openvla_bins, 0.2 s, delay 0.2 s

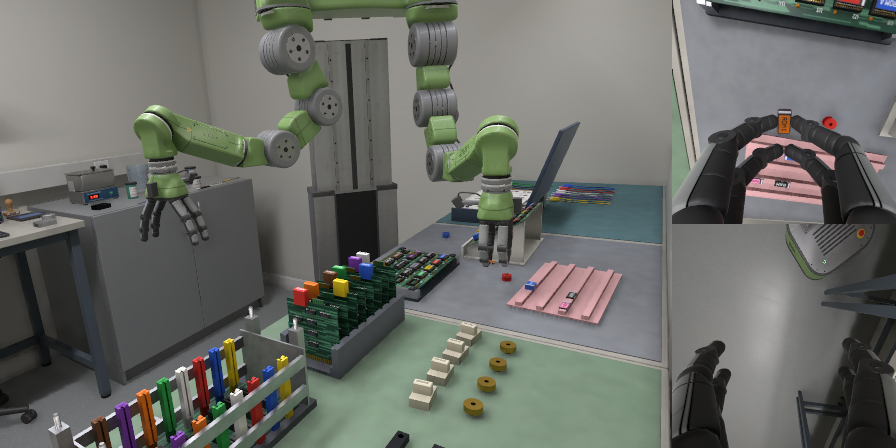R -381 28 1103, 6 96 26, 92 4 -39, 126, tips 18 -74 147, 18 74 147, -18 74 147, -18 -74 147. L 340 75 997, 8 96 27, 46 -27 84, 12, tips 18 14 147, 18 -14 146, -18 -8 145, -18 9 144. Base. Camera 425, -6 -96 -26

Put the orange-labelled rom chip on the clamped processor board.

128 128 128 128 128 128 255 128 128 128 128 128 128 128 128 128 128 128 128 94 129 127 121 202 149 0 128 130 128 128 126 129 128 126 129 128 130 129 128 128 128
